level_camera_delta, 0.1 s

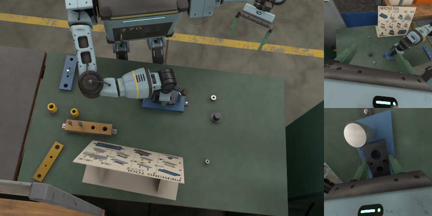R 90 1442 580, 1 100 0, -11 1 -99, 56. L 366 1040 652, -35 62 -70, -87 6 49, 110. Base. Camera 2349, 5 94 34, 100 -5 0

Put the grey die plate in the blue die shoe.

R500500500500500500490 L500500500 B500500500
